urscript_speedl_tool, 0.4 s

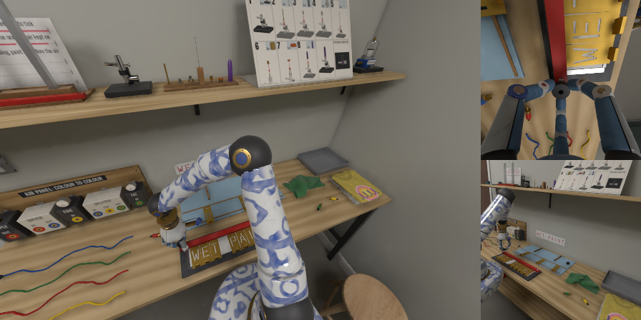R -237 668 305, 1 100 0, -24 0 -97, 24, tips 0 -19 146, 17 10 146, -18 11 146. Base. Camera 1577, 0 62 78, 100 0 0

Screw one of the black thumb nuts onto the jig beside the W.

speedl(in_tool([-0.003, -0.003, 0.001, 0.00, 0.00, 0.00]), a=5)
rq_move(238)
set_thumb([0.000, 0.000, 0.000])
set_index([-0.002, -0.001, -0.001])
set_middle([0.003, -0.001, 0.000])
set_base([0.000, 0.000, 0.000])
